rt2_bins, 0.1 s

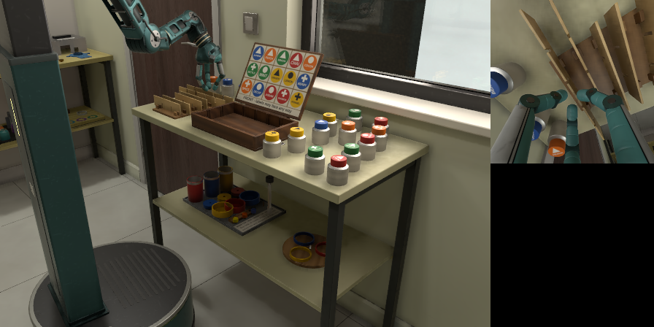R 514 170 55, 1 0 -100, -62 78 0, 19, tips 0 -18 152, 15 9 153, -16 9 153. Base. Camera -319 -1275 498, 51 75 -42, 82 -57 -1

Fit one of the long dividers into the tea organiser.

0 128 128 125 128 128 128 221 128 128 128 128 128 128 128 128 128 128 128 128
